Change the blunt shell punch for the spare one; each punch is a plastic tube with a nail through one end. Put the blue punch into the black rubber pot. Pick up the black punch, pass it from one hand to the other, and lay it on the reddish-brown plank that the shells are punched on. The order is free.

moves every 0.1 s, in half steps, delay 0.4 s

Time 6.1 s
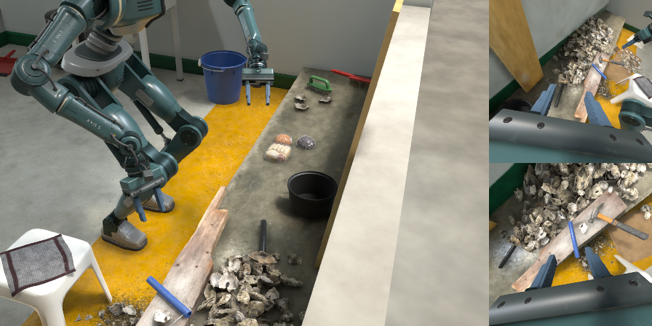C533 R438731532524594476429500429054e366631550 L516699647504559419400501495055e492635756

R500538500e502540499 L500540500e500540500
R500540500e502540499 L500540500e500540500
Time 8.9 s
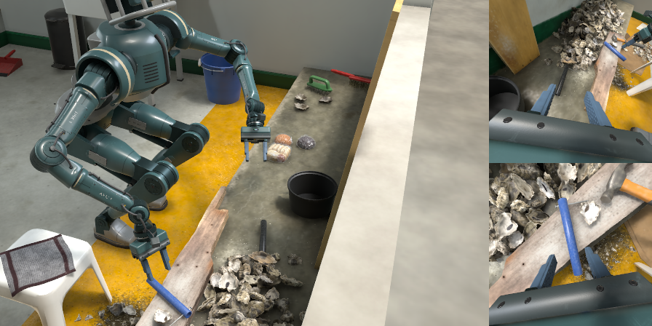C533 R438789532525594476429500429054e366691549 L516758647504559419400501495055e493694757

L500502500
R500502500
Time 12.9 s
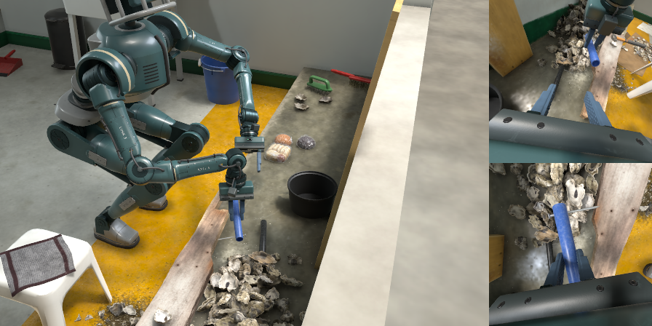C533 R499774585503598479401501490023e425722578 L509764636504559419400501496055e494699747

R500500500 L500500500
R500500500500500500500
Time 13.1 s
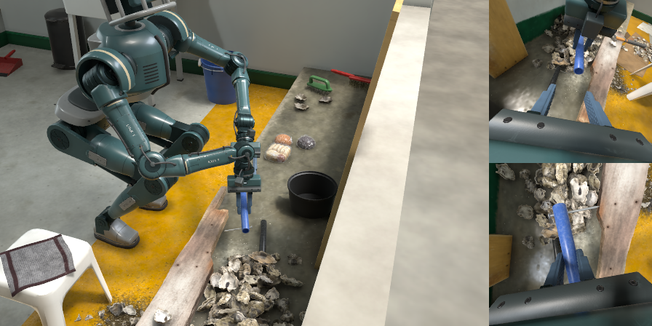C533 R505773590502596471400501494023e431721583 L506766632504559419400500495055e493704744

hold
L500500497
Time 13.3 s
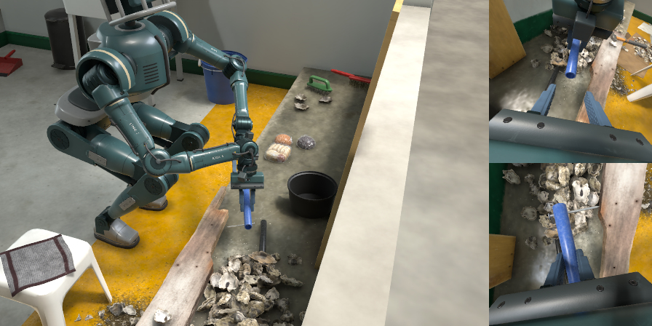C533 R506772592502594466400500495023e434721586 L505767630504559419400500495055e492706743

L503502485
L506504469
L508506453502500499500
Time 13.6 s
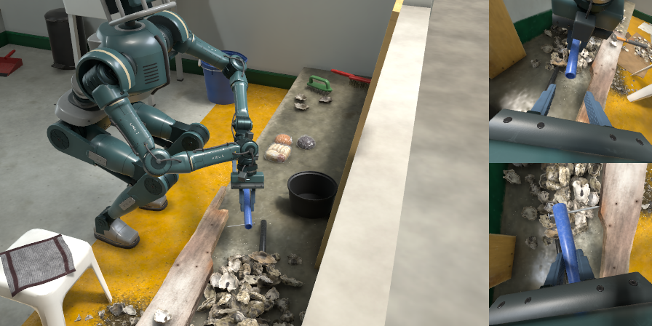C533 R506772592502594466400500495023e434721586 L505767630504559419400500495055e492706743

L508508443
L508508445e506502444
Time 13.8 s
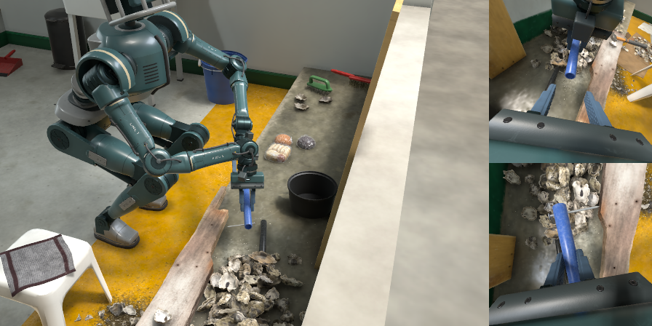C533 R506772592502594466400500495023e434721586 L505767630504559419400500495055e492706742

L505508455500500500460
L504508466500500500460
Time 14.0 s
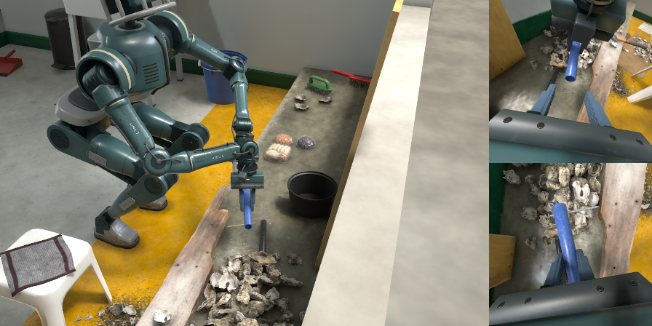C533 R506772592502594466400500495023e434721586 L505768627504559419400500495055e492706740

L502508470500500500460
L502504483500500500460
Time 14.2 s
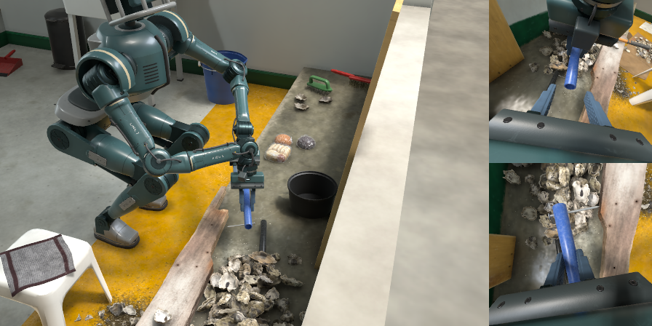C533 R506772592502594466400500495023e434721586 L506768623504559419400501495055e492708734

L501500494500500500467
L501500502
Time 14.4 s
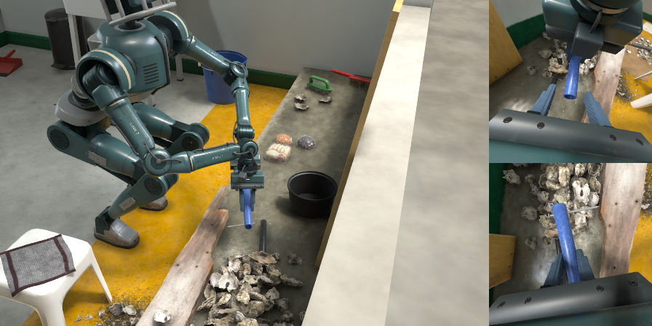C533 R506772592502594466400500495023e434721586 L506769616504559420400501495051e493707728

hold
hold
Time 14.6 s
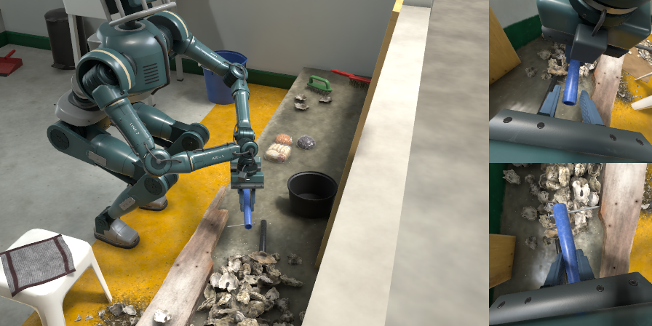C533 R506772592502594466400500495023e434721586 L507770613504559420400501495033e493708725

hold
R500500500500500500521
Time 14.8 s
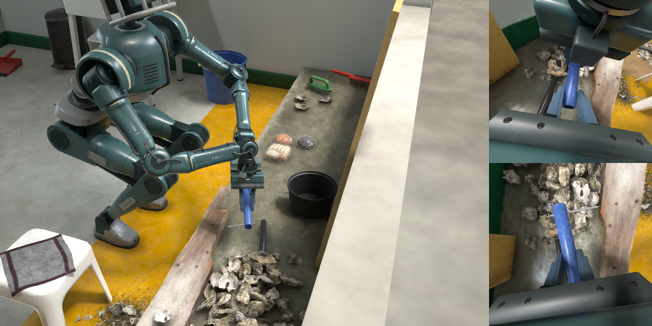C533 R506772592502594466400500495023e434721586 L507770612504559420400500495024e493708724

hold
L500500500
hold
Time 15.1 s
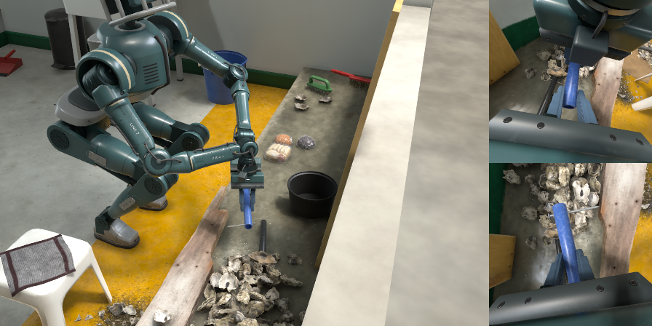C533 R506772592502594466400500495023e434721586 L507770612504559419400501495023e493708724

hold
hold
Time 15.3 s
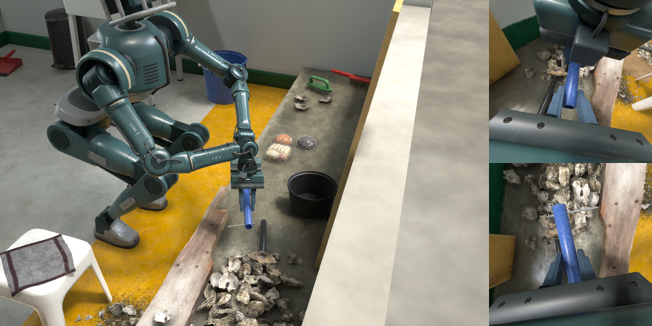C533 R506772592502594466400500495031e434721586 L507770612504559420400501495023e493708724

R500492503
R499478508
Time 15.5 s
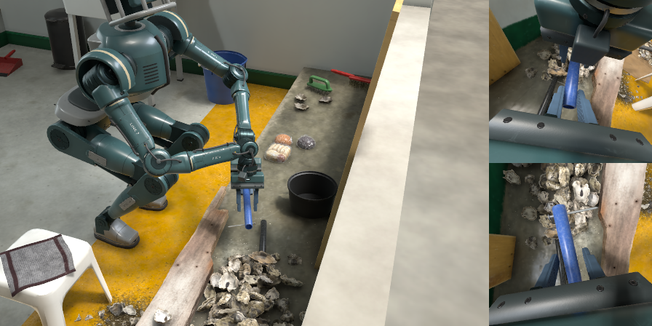C533 R506772592502594466400500495044e434721586 L507770612504559420400501495023e493708724

R501470514502500499500 L504500505502496506500
R505478519502502496500 L509500518509490518500
R506486523503502495500 L523498538515480532500
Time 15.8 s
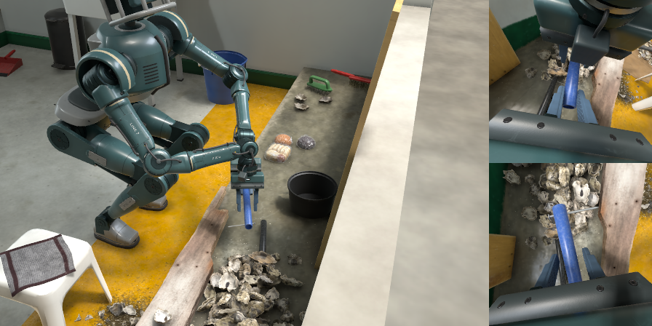C533 R506772592502594466400500495044e434721586 L507770612504559420400501495023e493708724

R506490523505502493500 L535496557518470545500e516474526
R506496523505500493500 L545496569517460550500
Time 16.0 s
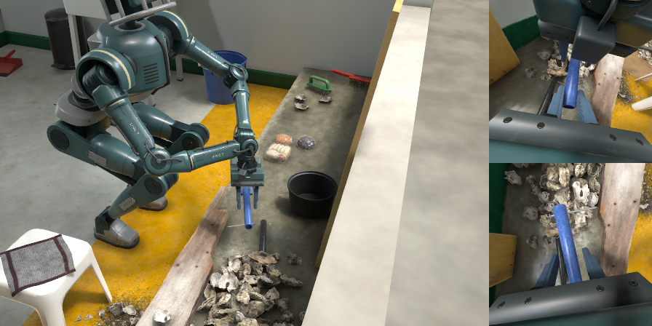C533 R506769593502594466400500495044e434720586 L507770612504559420400500495023e493708724

R507508522505500491500 L550496575514452550500
R509522521505502491500 L552496579511448543500
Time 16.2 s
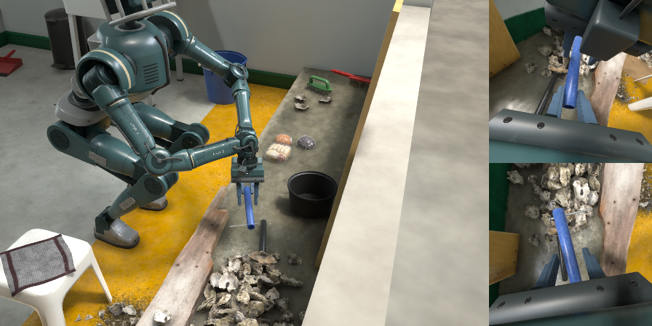C533 R507767595504594467400502496044e435720586 L508770615503563422401492490023e493707725

R511536517507502489500 L554492577508446532500
R512544516508502488500 L558492579509442518500
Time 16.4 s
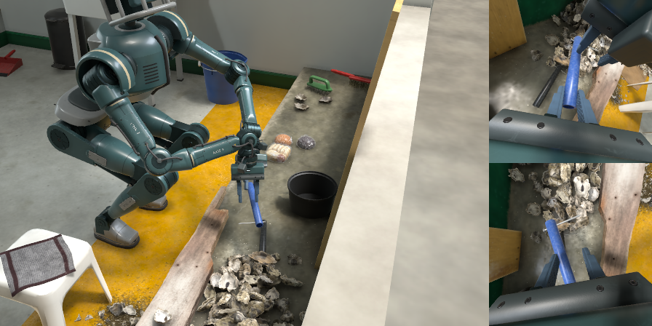C533 R507766597506595469400505496044e435720587 L512770621501568427405477478023e495705727

R512546516507502487500 L559494581512440506500e491492553
R516562523509502483500 L563494583515438493500
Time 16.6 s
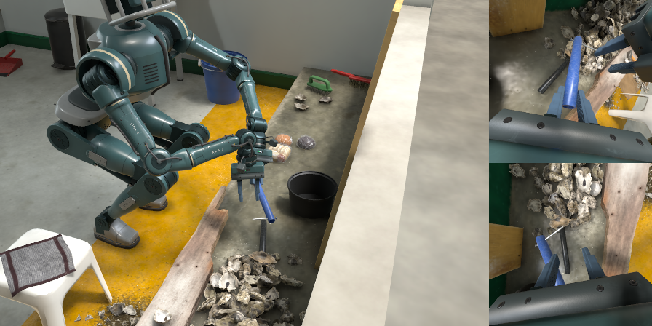C533 R508767600509595471400508496044e434721587 L517770629501572431416462460023e496702732

R522588531513502477500 L564494584522436483500
R523602535516504475500 L566492583529438475500
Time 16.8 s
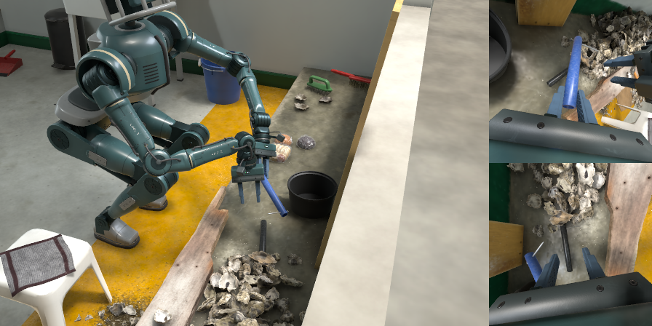C533 R510771601512596473401512497044e433722588 L523769637507574433430456444023e496700738

R523596535516504475500e486518524 L562490581535444470500
R520574528514502479500e497506510 L550490570536454471500
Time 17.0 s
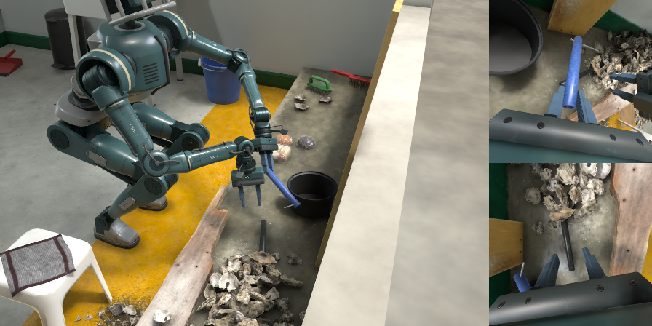C533 R511776603517596476401517499044e432724589 L529768646520578440444459428023e496699743

R514550517509502485500e504500502 L534492549533466477500
R509526508 L520496528523480484500
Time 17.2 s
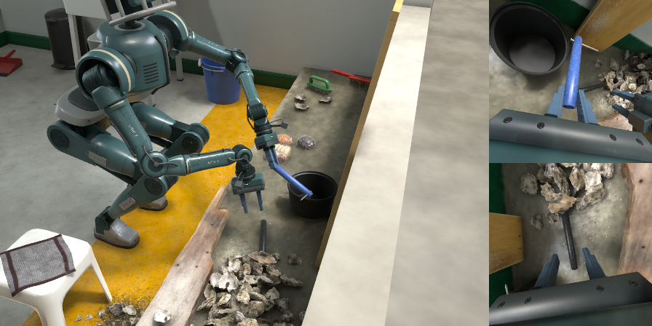C533 R513786607524595480403525501044e430726592 L536768654537580454459469414023e494700747

R504512505502500496500 L507498512512492493500
hold
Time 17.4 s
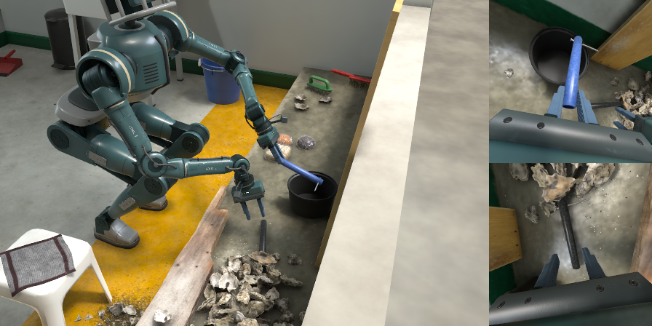C533 R516796610532594485406533504044e428728595 L542767663553581473474484405023e493702747

hold
hold
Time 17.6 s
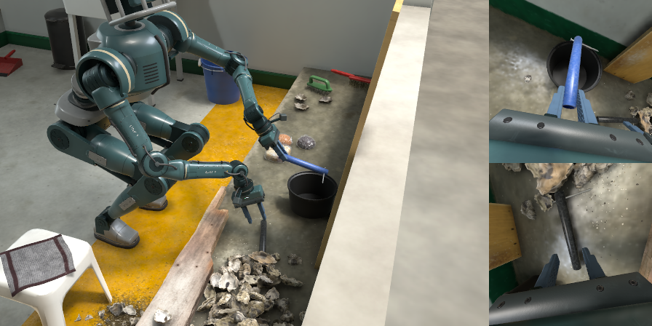C533 R517800612536592487407537505044e429728595 L545766667561579487484496401023e493703745

hold
L500510497502502509500
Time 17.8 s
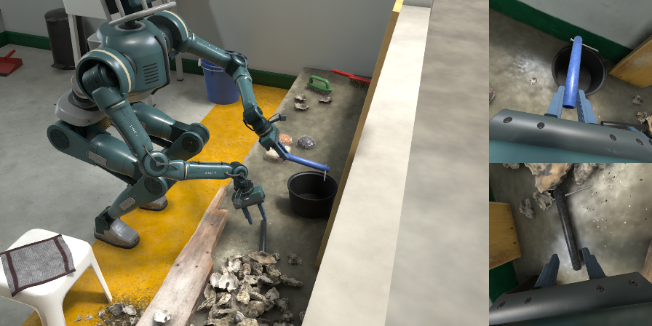C533 R517801612537592487408538505044e429728596 L546766668562578491486500401023e493703743

L502518496504504515500
Re510490487 L502514496503504513500
Re519480475
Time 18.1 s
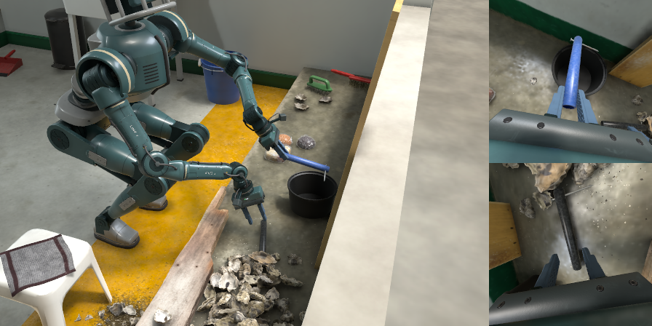C533 R517801612537592488408538505044e429728595 L546766668562578491486500401023e493703743

R502498499e524472469
Re525470470
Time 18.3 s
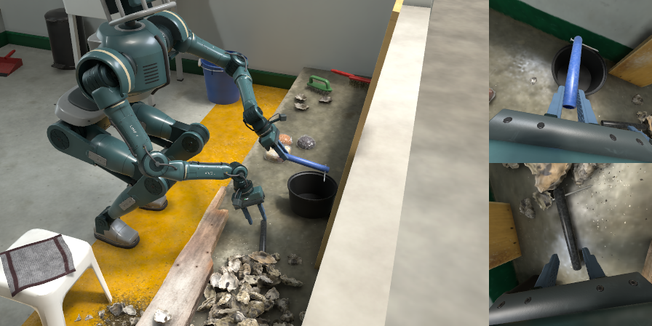C533 R517801612537592488408538505044e429728595 L545767668560579491486500401023e493703742

Re526470474
Re525470477
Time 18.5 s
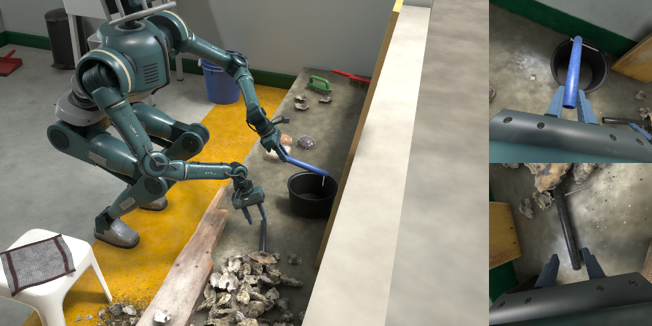C533 R517801612537592488408538505044e429728595 L546769668556582491484500401023e494703741

R501500502e526468482
Re528466483
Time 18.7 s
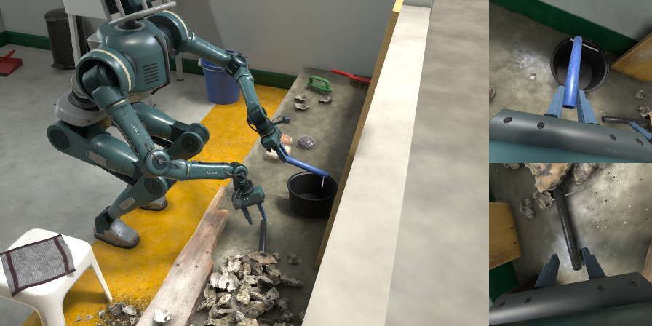C533 R517801612537592487408538505044e432725591 L546769668555583491484500401023e494703741

R501498502501500502492e528464488
R500506497e523474497 L500516500504502512500
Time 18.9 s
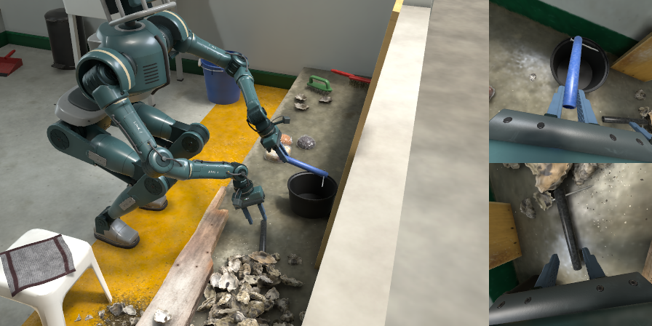C533 R517801612537592487408538505044e434722589 L546769668555583491484500401023e494703741

R505518493501498504500 L500538497508508532500
R508534491501498507500 L504552492508510542500
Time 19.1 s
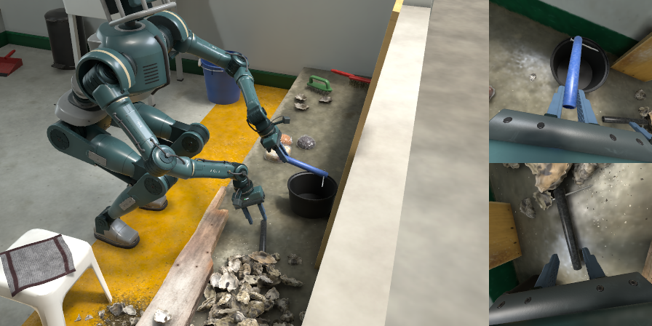C533 R517801612537592487408538505044e437719587 L546769668555583491484500401023e494703741

R513540490501498507500 L508554491507510538500
R513542490 L509550493504506525500
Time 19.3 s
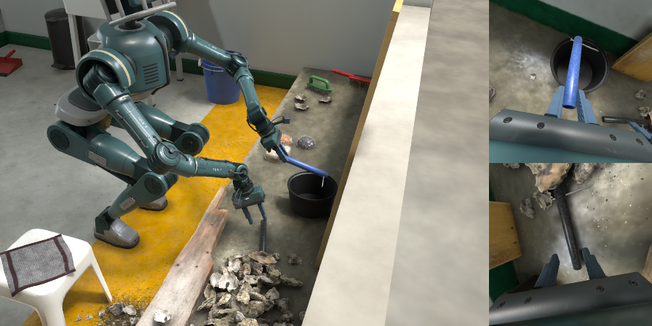C533 R517801612537592487407538505044e440715585 L546769668555583491484500401023e494703741

R512540493500500503500 L511546494501504514500
R512536496 L512542496501502507500
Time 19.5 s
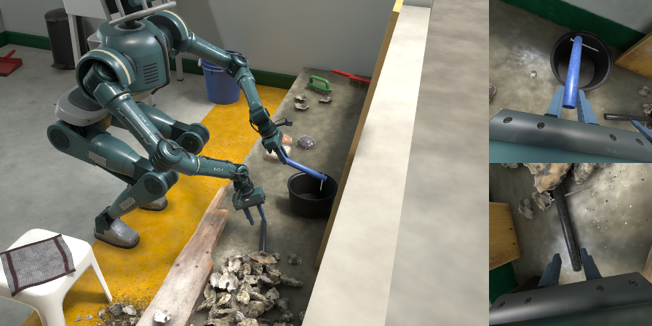C533 R518803611536593488407536505036e442714586 L546772668546588492481501402023e495702739

R509530498500500500464 L513538497501500502521
R505520496 L510526497500500500500
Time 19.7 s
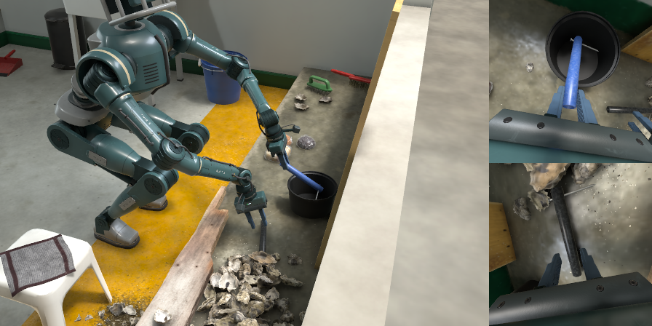C533 R519807610533594488406534505036e443715590 L546778666533594493478501402023e495703733

hold
R500504500
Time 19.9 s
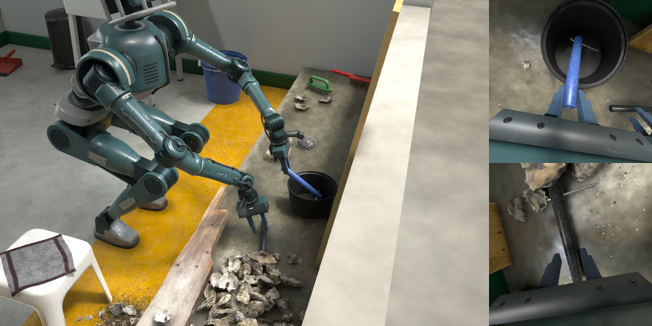C533 R520810609533594488406533504036e444716596 L547782666528596494477500403023e495704729

hold
hold
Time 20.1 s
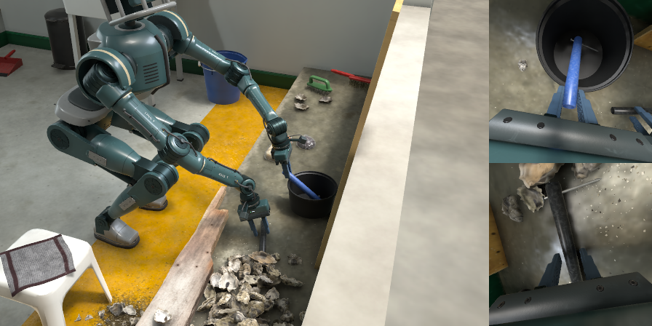C533 R521814609532594488406533505031e446717602 L549787665526596494476500403028e494705725

R498502501 L498500501500500500508
R495492504 L496486501
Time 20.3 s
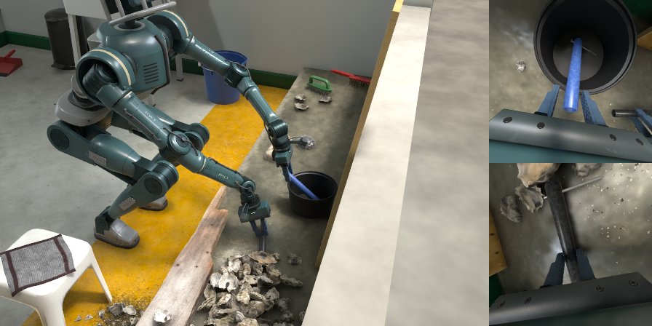C533 R522815609532594488406533505024e446717604 L550788665526596493476500403044e494706724

R493476508 L490470503
R491452515 L481444502499506498500
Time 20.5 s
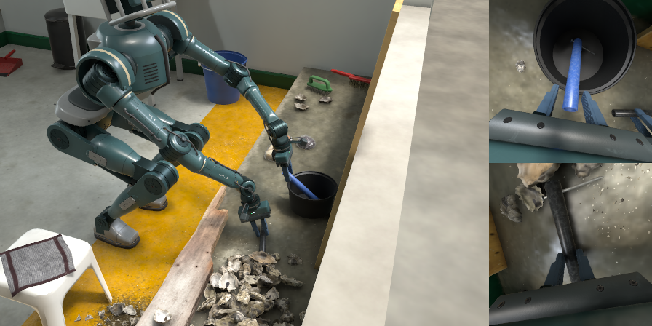C533 R522815609532594488406533505023e446717604 L550788665526596493476500403044e494706724

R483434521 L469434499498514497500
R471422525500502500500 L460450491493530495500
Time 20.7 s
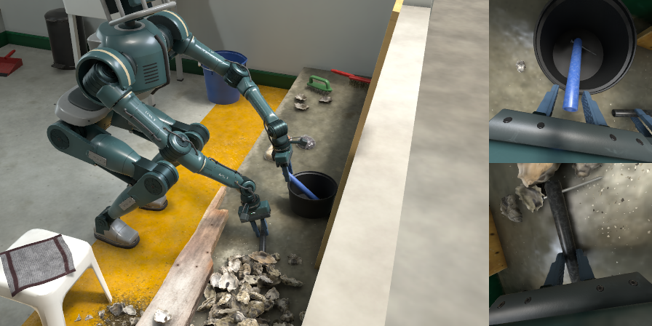C533 R522815609532594488406533505023e446717604 L549788665526596493476500403044e494706724

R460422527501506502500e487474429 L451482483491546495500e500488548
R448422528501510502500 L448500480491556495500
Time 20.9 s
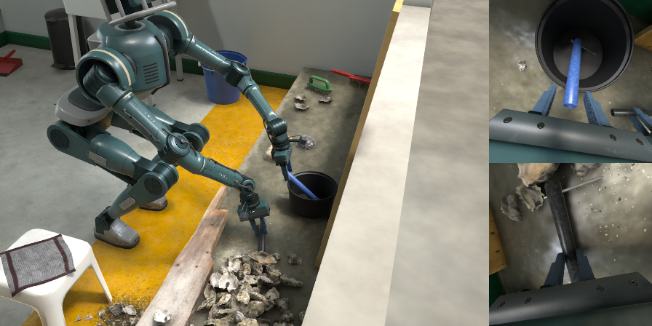C533 R521813610532594488406533505023e445717600 L548786666526596493476500403052e495705726

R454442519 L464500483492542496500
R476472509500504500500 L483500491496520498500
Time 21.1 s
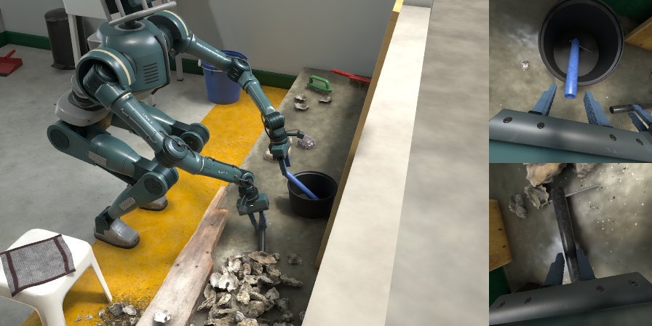C533 R520806612532594488406533505024e444715592 L546779665527596491472499404052e496702732

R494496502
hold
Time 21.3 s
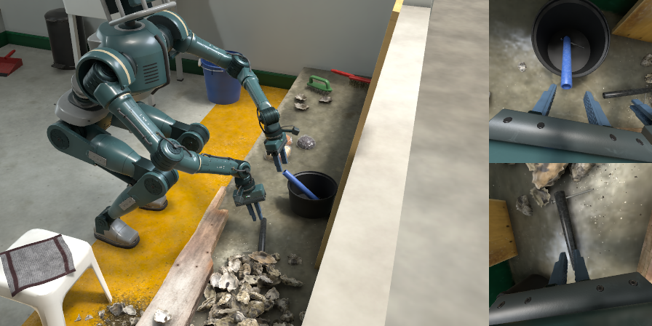C533 R516798615532594488406533506009e442712585 L541776664527595484457497410052e496701737

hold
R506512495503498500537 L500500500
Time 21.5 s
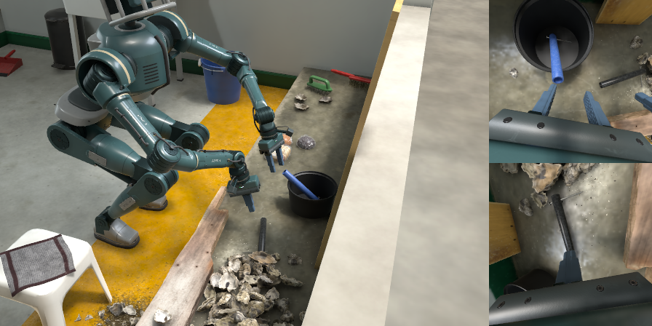C533 R510791617532594487406533509000e440710579 L536776662526594477442496418052e495701740

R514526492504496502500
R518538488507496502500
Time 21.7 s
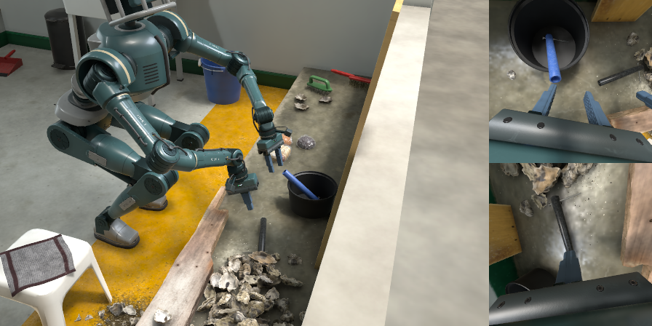C533 R510791617532594486406533510000e440710579 L536776662526594476440496420052e495701741

R521544488507496502500
R522546485508494501500
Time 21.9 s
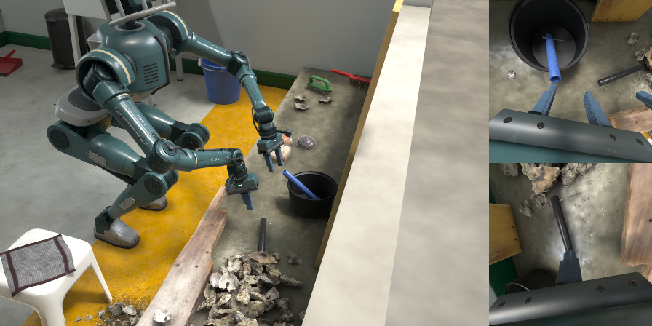C533 R510791617532594487406533510000e440710579 L536776662525594476441495420052e495701741

R523546487508494501500
R521546488507496502500
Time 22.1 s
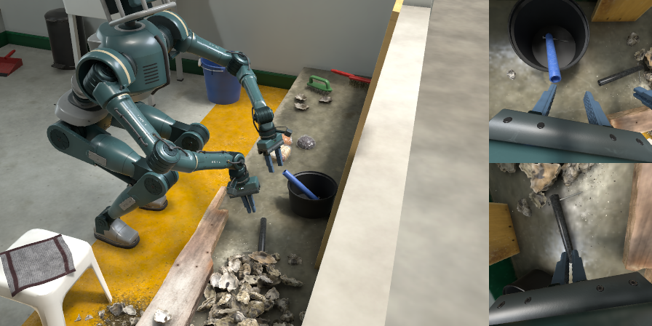C533 R511794616531594489406532509012e440711580 L536776662525594476441495420052e495701741

R519546492504496502500
R516544495503498500500
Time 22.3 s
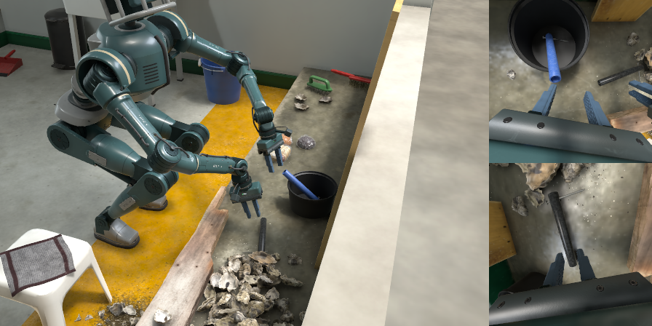C533 R514799615530595492405531508030e441712582 L536776662525594476441495420052e495701741

R515542496
R512538498
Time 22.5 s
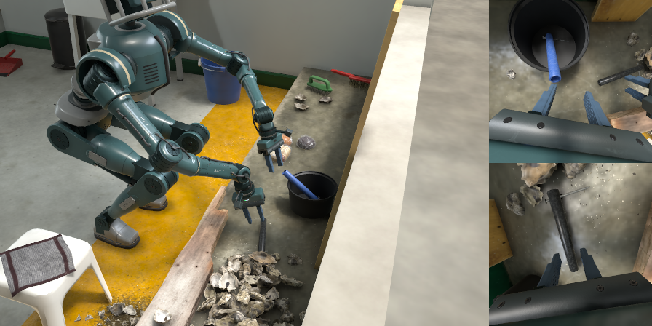C533 R516804613530595496405530507037e441713585 L536776662525594476441495420052e495701741

R509530498500500500500
R504518499
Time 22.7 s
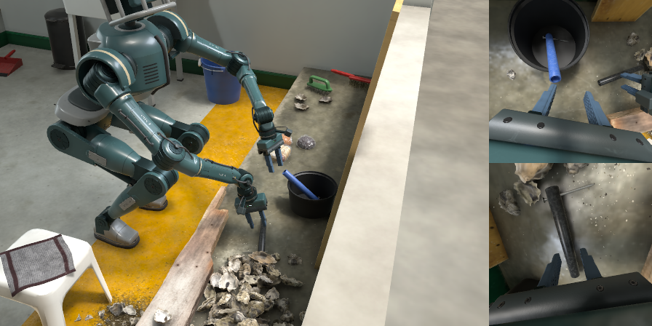C533 R518809613529596497405529506037e443715590 L536776662525594476441495420052e495701741

hold
hold
